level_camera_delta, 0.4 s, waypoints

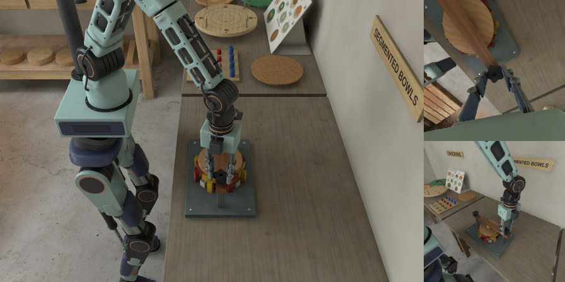R 21 874 777, 0 100 0, 95 0 -32, 42. Base. Camera 1042, 0 69 72, 100 0 0

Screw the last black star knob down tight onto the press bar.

R502500500500583499490 B500500500
